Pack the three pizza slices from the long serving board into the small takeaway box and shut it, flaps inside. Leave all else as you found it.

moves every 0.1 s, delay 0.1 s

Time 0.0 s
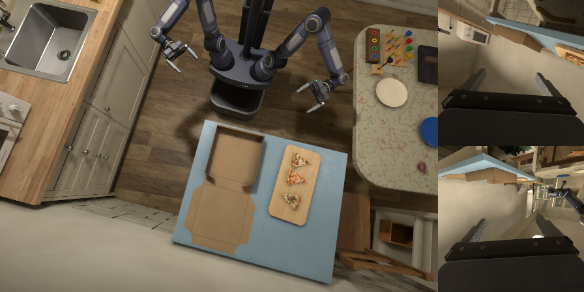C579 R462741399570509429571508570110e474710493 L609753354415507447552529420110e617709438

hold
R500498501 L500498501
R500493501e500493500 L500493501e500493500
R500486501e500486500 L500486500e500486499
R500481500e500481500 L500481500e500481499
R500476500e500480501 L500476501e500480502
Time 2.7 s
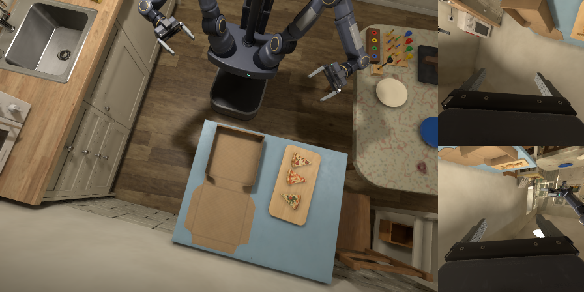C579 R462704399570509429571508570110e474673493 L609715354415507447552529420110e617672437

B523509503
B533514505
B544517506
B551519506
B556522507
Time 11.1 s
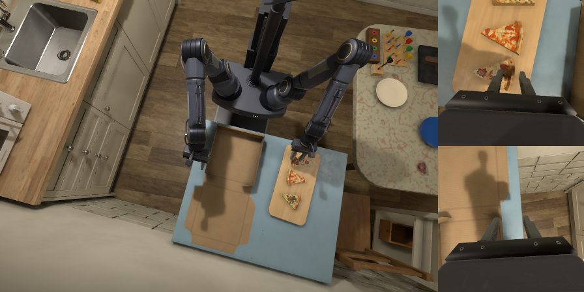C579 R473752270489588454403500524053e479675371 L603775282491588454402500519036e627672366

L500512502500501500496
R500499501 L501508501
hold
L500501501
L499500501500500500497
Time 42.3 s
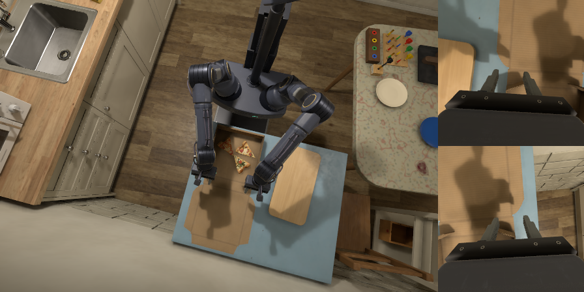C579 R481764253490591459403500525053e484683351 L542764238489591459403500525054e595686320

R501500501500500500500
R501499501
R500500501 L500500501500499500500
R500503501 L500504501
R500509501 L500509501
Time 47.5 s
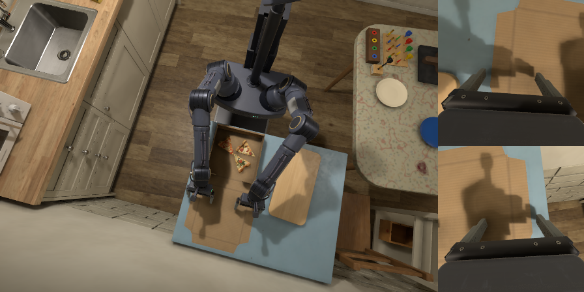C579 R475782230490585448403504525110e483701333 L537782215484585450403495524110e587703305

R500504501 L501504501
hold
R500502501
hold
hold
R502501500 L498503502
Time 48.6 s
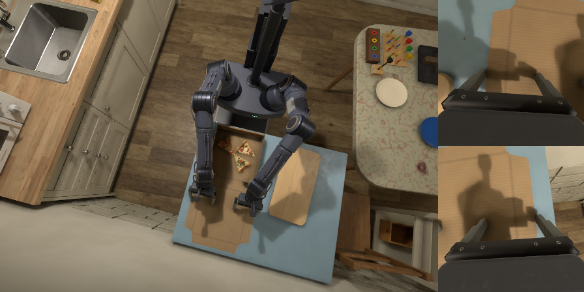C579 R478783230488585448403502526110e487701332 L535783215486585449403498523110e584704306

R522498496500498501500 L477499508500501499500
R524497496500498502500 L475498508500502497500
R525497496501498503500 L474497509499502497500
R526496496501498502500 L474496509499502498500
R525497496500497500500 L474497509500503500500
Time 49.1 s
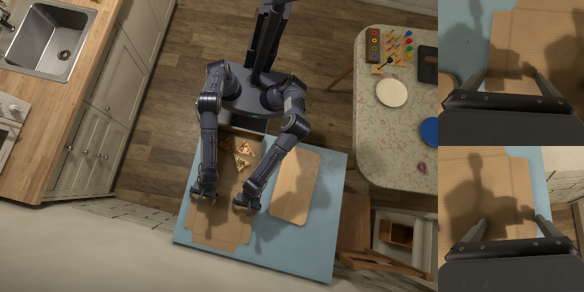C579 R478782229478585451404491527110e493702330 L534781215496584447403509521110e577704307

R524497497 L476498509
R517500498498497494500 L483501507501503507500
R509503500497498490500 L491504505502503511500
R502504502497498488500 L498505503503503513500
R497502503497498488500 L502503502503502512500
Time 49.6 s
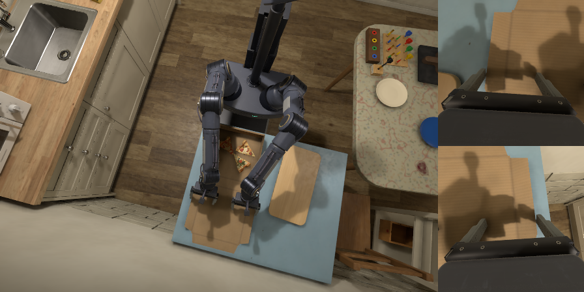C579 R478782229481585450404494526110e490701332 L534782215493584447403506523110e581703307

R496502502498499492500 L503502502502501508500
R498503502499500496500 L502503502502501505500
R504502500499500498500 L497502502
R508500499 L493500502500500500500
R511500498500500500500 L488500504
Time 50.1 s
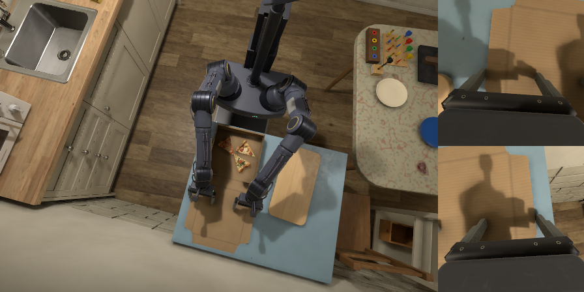C579 R477783230489585448403503525110e486701332 L534783215485585449403497524110e584704306

R515499498501499501500 L485499505499500499500
R517498498501499503500 L484498506499501497500
R518497497501499504500 L483498506499501496500
R518497497501498504500 L483497506499502496500
R519496497501498504500 L483497507499502496500
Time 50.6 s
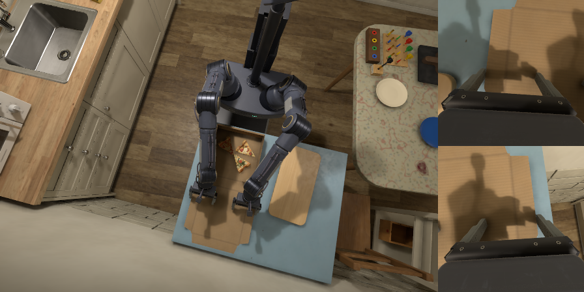C579 R478782229480584451404492526110e492701331 L534781215495585447403508522110e578704307

R518495497501498502500 L483496507499502497500
R517494498500498500490 L484495506500502500490
R516494498499498497500 L485493506501502503500
R513494499499498495460 L487493505501502505460
R509495499499498494460 L492494504501502505460
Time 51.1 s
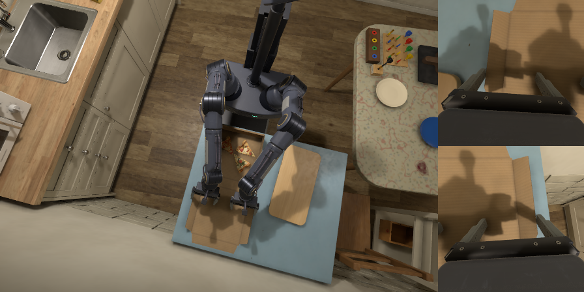C579 R479778229476584452404487526100e495700331 L532779216498584446403513523110e576703308

R509499499499499494466 L493496504502502505460
R510504499 L492502504502501504471
R507502500500499497494 L491503504501501504483
R507500500 L490502505501501503500
R507500500 L491502505
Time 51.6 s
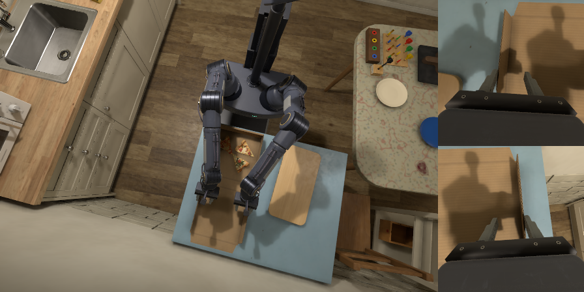C579 R481777229480585451404491525057e494700332 L531776216494584446403509524058e577702309

R507500500
hold
hold
hold
hold
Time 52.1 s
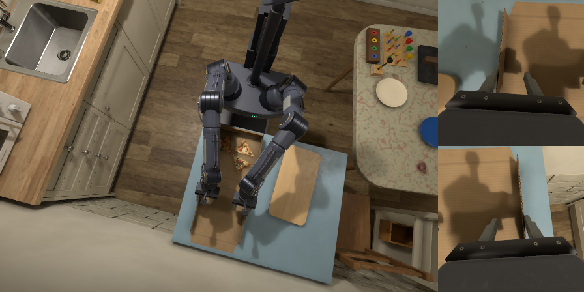C579 R481777229480585451404491525058e494700332 L530776216494584447403508524057e577702309

R507500500
R508501500
R510502499
R511504499
R513506498
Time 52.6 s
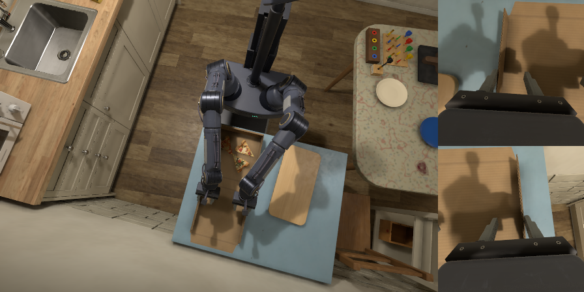C579 R483777228480585451404491525058e495700331 L530776216494584447403508524057e577702309

R514509498499500498500
R513511498499500496500 L498502502501500502500
R511511499499499494500 L500502502502500504492
R508510499498499492500 L505502500503500509500
R506508500498500491500 L509502499504500514485
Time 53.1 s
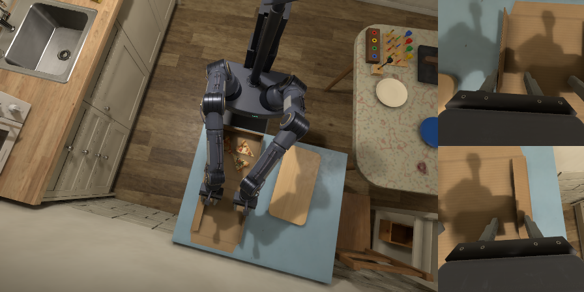C579 R487781227485584449403498525057e494702330 L531777216488585448403501524057e581702308

R505506500 L513502498504501517500
L513500497504501518479
L512500496505500519500
L510500492504500519491
R503505501 L505501486503499518500
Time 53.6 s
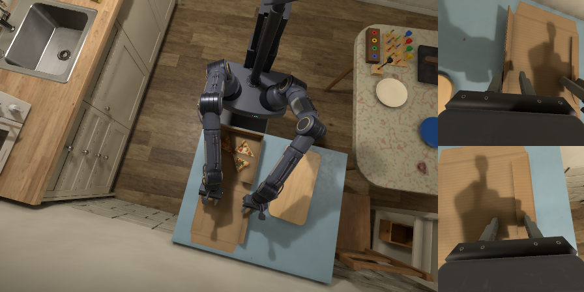C579 R488782227488584448403502525057e493702330 L537777214463581455407471523030e601706303

L500503481503499518491
R502506501 L496504478502499518500
L495505476501499518495
L496504480501499515500
R502506502 L498502487501499510486
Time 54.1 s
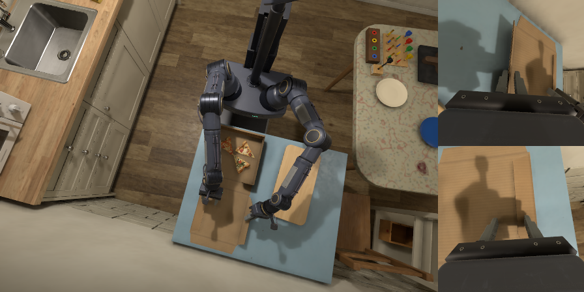C579 R488782227488584448403502525057e493702330 L536780203439567457421441520014e609723295

R501503502 L499500493500499505500
R500498503501499498496
R500490507501497499500 L500500499500499500500
R501483512500495500483
R507480520500490500500
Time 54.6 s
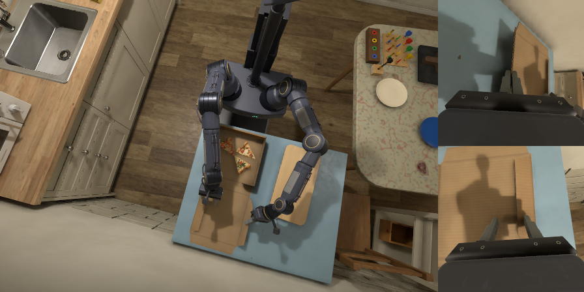C579 R488779228490585448402502522046e491699333 L536780200434563458426435520002e609727293

R513480526501485501487
R516483533501483501500
R518488536501482501492
R519494540501481501500
R520500543502481501492
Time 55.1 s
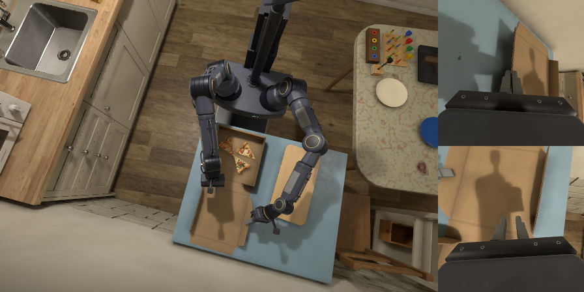C579 R496771244504585447400500493019e482687347 L536780200434562458426436520002e609727294

R520503544502481501500
R521505545501482500496
R520507544501483500500
R517509540502484500495
R514514532502487500500
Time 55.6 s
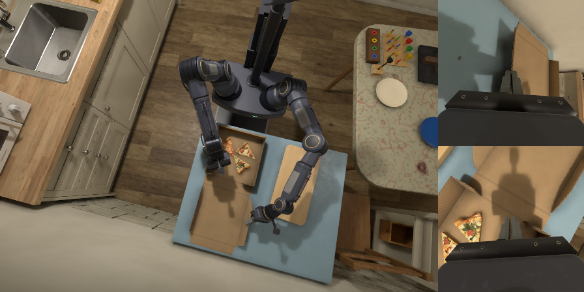C579 R507773268520586453408499460000e474681360 L536780200434562458426436520002e609727293

R510518522501491500500
R506519512501495500500
R502518505500498500500
R500513502500499500500
R499507501
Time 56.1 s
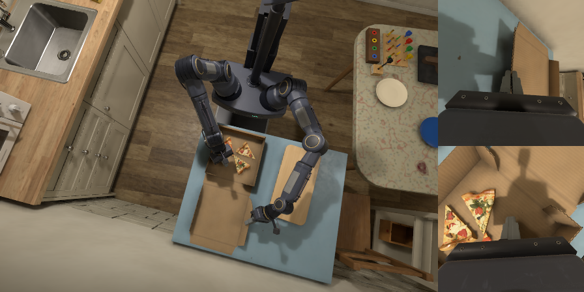C579 R511783276525587457414500449000e472683358 L536780200435562457426436520002e609727294

hold
hold
L500495503499501500500
L501488505496504500500
L502476509493508501500
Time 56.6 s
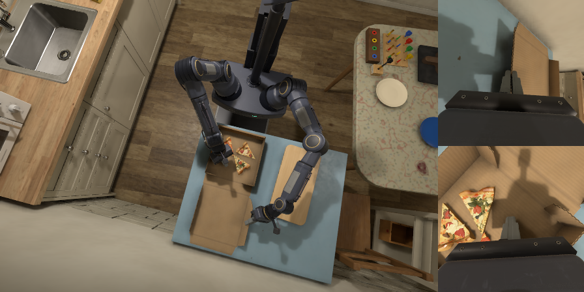C579 R511783276526587457414500449000e472683358 L536778200434561456426436523002e611726294

R499503501 L503466513491512501500
L504460519489514500500e523491508
L505458523488515498500
L507460527488515497500
L507462530488514496500
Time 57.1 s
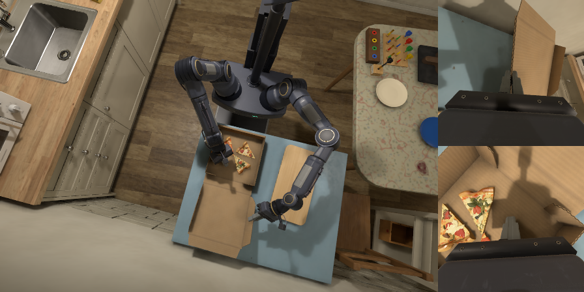C579 R511783276526586457414500449000e472683358 L539758209425552459434445552003e623719300

L509468533488513494500
L509471537487512492500
L510476539487511491500
L511480541487510490500
L511486541487508489500
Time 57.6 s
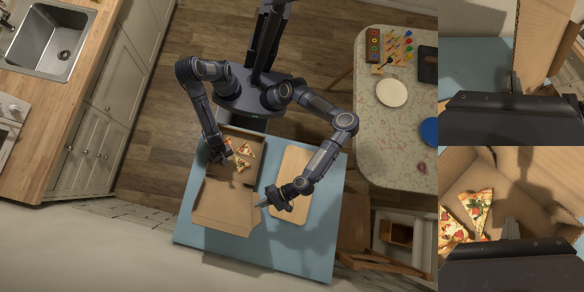C579 R511783276526586457414500449000e472683358 L544744228424551460440469574003e636705314

L511491543486507489500
L512496543485505489500
L511501541486504489500
L509504533488503490500
L506505523492502492500
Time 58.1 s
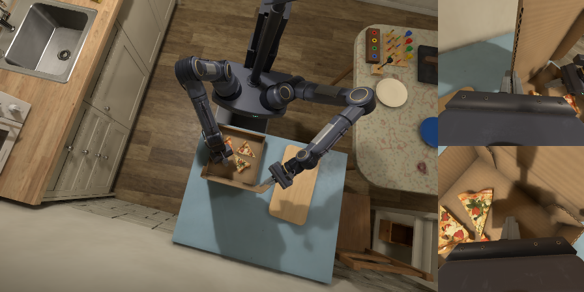C579 R511783276526586457414500449000e472683358 L550741249429550450443501582003e643692334

L503504513497501495500
hold
hold
hold
R498498503
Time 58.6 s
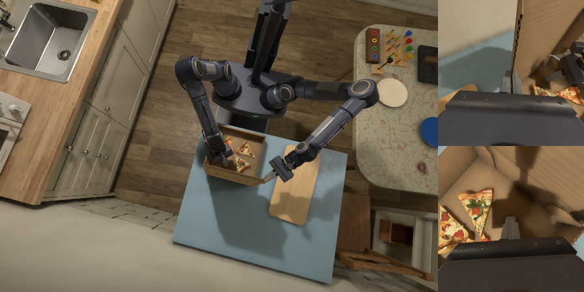C579 R511783276526587457414500449000e472683358 L551742252431551449443506582002e644691337

R497492506
R496479511499500499500
R496468517498498499500
R496462522497495498500
R495458524495491496500
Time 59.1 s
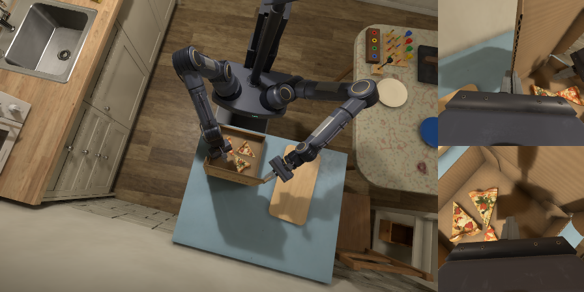C579 R509771282528585456416500446000e468679370 L551742252431551449444506582002e644691337

R494455525493488494500
R494454524492487493512
R492453520492486492500
R490451514492485491528
R487448508491486490500
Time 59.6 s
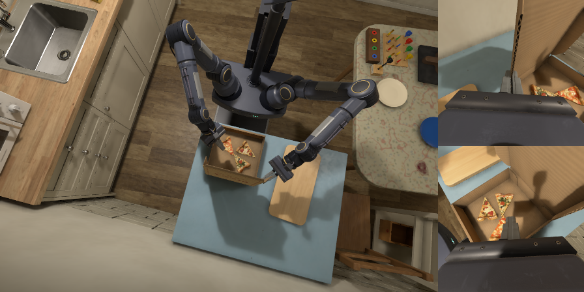C579 R505746294550573454431501427000e465676394 L551742252431551449444506582002e644691337

R485446505491486489540
R484447503492486488540
R483447500492486488540
R482451493492487488526
R482457485493488488500
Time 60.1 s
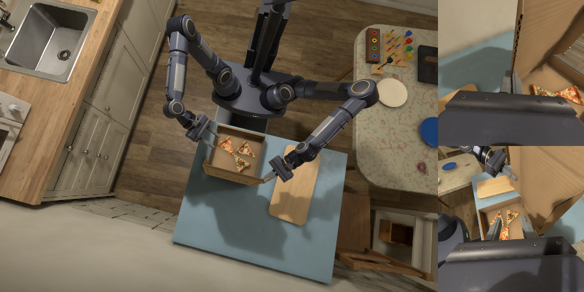C579 R496718294574553459452500412054e462677395 L551742252431551449444505582002e644691337

R482463474493488488500
R482470465492489488500
R481474458492490487500
R481476457493490487500
R484481464495492489500
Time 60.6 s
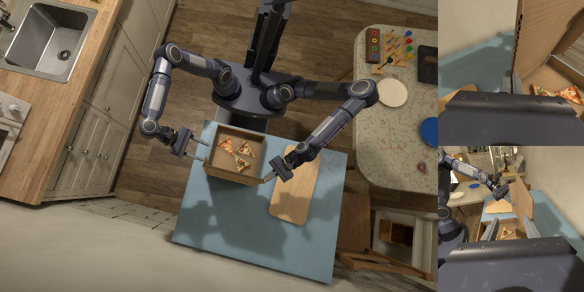C579 R486701275591530471471496404054e448693369 L551742252431551449444505582002e644690337

R489487474496495492500
R496493487
R499498496499499498500
hold
hold
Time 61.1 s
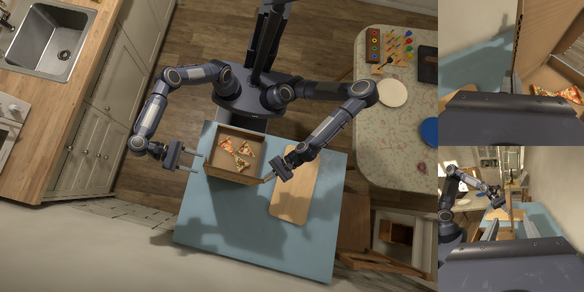C579 R483698268594522475475495403054e447701357 L551742252431551449444506582002e644690337

R504501499
R510502498500500500494
R518503497
R524504495499501500489
R529505493
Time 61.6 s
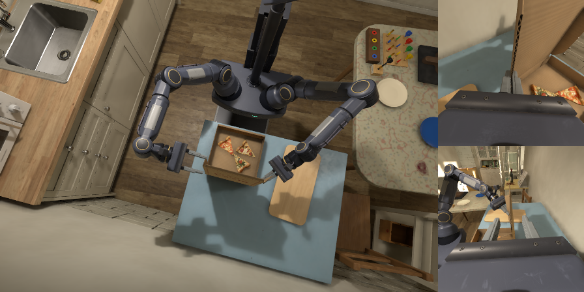C579 R490699266594522474475495403043e448699357 L551742252431551449444506582002e644690337

R529505493
R525504495
R517502497
R507501499
R502500501499500501497
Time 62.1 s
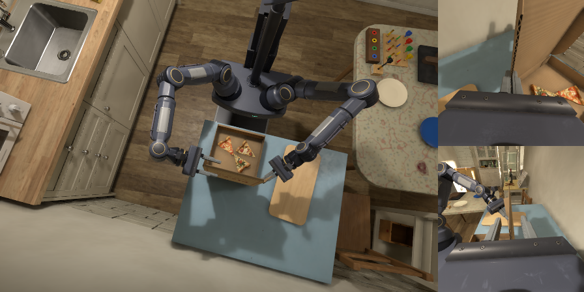C579 R501701263594522474475494403043e451698356 L551742252431551449444506582002e644690337

hold
R500499501500500500500
R500500501500500500460
R500500501500500500460
R500499501500500500470
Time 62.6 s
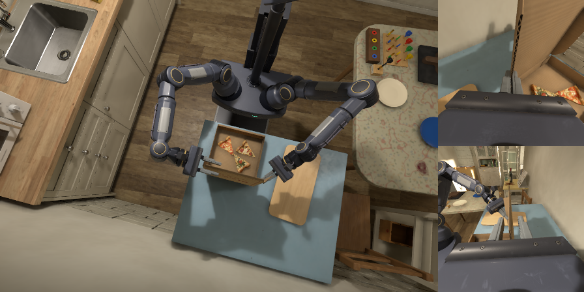C579 R501702263594523474475493403016e451698356 L551742252431551449444506582002e644690337

hold
hold
hold
R500499502498500500500
R500499502495500501500
R500500503490501502500
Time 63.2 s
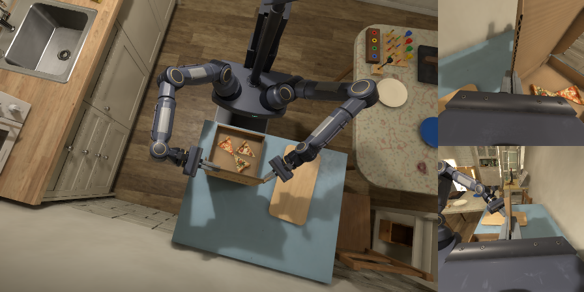C579 R501702263594523474475490404002e451698356 L551742252431551449444506582002e644690337

R500500503485501504500
R500500503483500504500
R500500503483500504500
R501500503482501505500
R501501503482501505500
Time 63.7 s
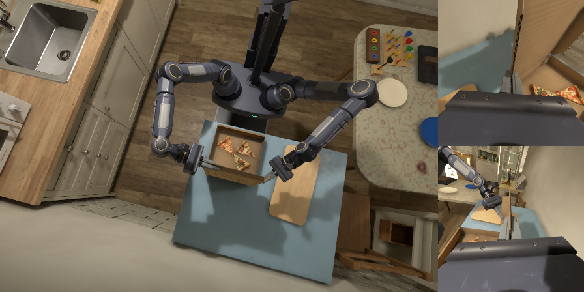C579 R502702264592521468477464410002e448696362 L551742252430551449444506583002e644691337

R501501503481501505500
R500501503482501505500
R500501503482501505500
R500501503482500505500
R500501502482500505500
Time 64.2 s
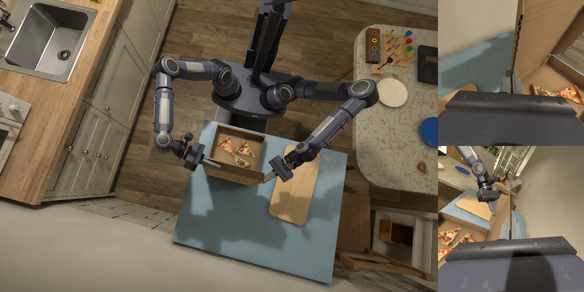C579 R502703266591517461481434427002e445696367 L551742252430551449444506583002e644691337

R500502502482501505500
R501502503484501504500
R500501502486501503514
R500501501492501502500
hold
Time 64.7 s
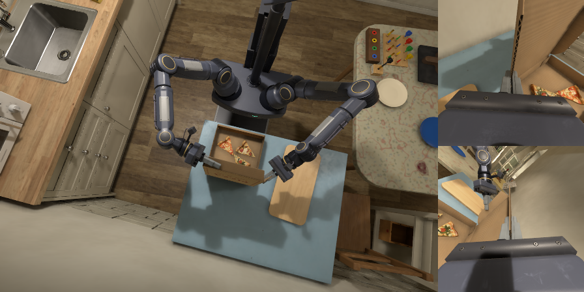C579 R502704267590512457487415449002e442698370 L551742252431551449444506582002e644691337

hold
hold
hold
hold
R501498502502500499500
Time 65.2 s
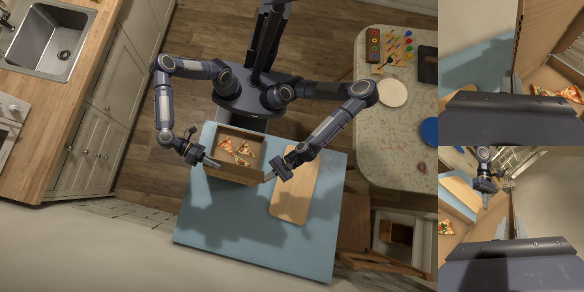C579 R502704266589512456487415450017e442698370 L551742252430551449444506583002e644691337

R501497502506500498500
R501494503511499497500
R501492504514499496505
R501491504516500496500
R501490504518501495509
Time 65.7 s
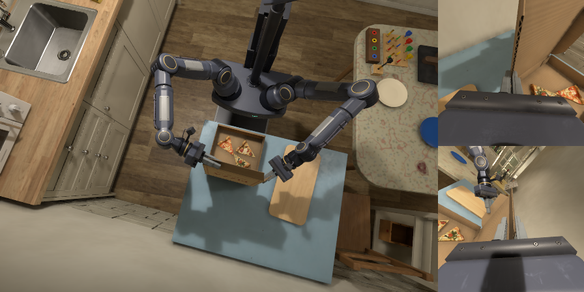C579 R502701267590516460483428433016e445695369 L551742253430551449444506583002e644691337

R501489504519500495500
R501488504518500495516
R502486504518500495500
R501485504518500496510
R500487500518500496500
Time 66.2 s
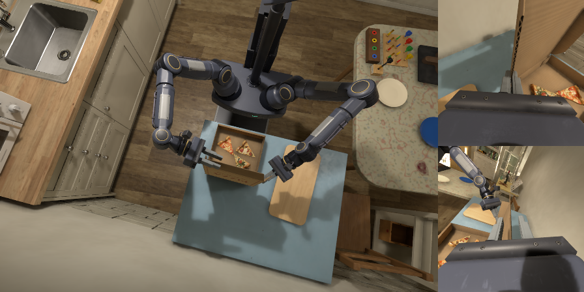C579 R503694269592521466477457413037e449693367 L551742252431551449444506583002e643690337

R499491494518500495504
R497495489518500495500
R496497487517500495500
R497498489513500496500
R498498493509500497500
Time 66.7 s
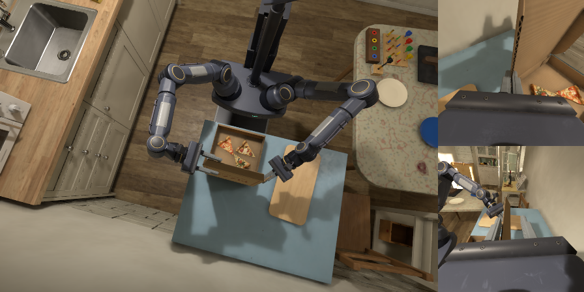C579 R501691263594522473475489404041e453697355 L551742252431551450444506583002e643690337

R500498497505500498500
R500499499502500500503
R500500501
hold
hold
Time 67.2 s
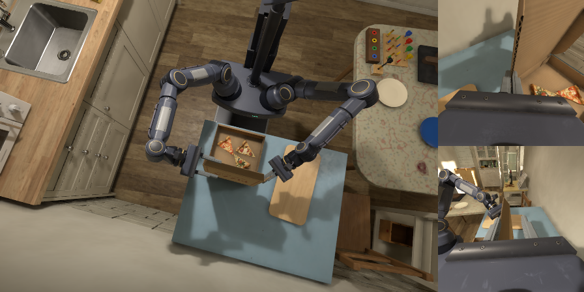C579 R501691262594523474475494403044e454698353 L551742253431551450444506583002e643690337

hold
R500501502
R500504504
R500508506499501501500
R501512508499501503500
R502514510500501505500
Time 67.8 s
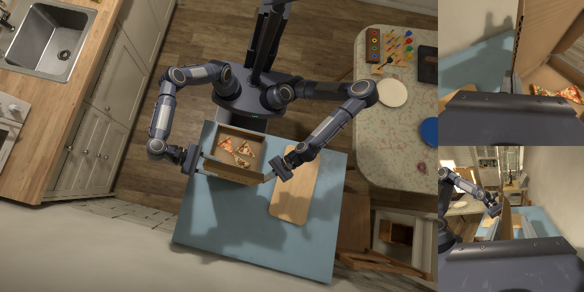C579 R501694264593524473474493404045e452696356 L551742253431551449444506583002e643690337

R503517510501501507500
R502520508502501510500
R502522505503501511500
R501522500503501511500
R500520497502501510500
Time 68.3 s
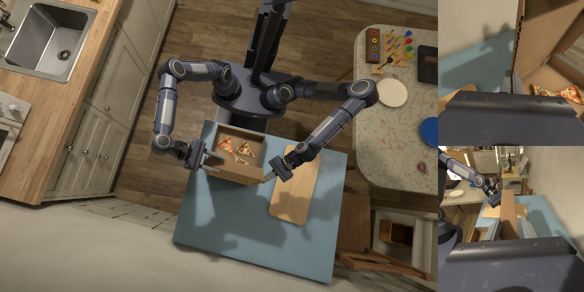C579 R502704267588539473474493404044e454692361 L551742253431551449444506583002e643690337

R499517496502501509500
R498513495501501507497
R499508496
R499505498500500502500
R499504499
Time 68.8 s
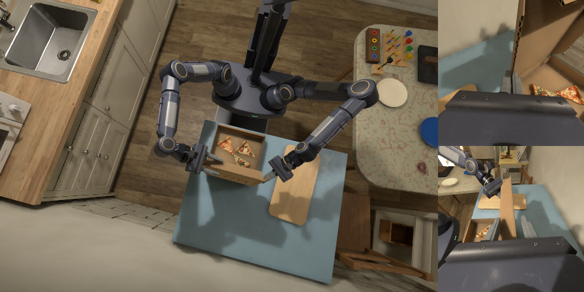C579 R502709265584548473474492404043e455692359 L551742252431551449444506583002e643690337

R499505498501500502500
R499506497500500502467
R499507497500500502460
R499506498500500501471
R500504499
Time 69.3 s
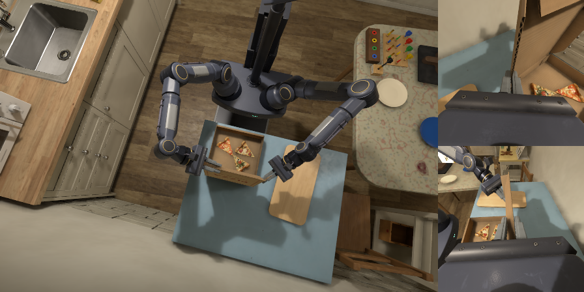C579 R502711264583549474475492404006e456694357 L551742253431551449444506583002e643690337

R500503500
hold
hold
L500500500501499500514
hold
hold
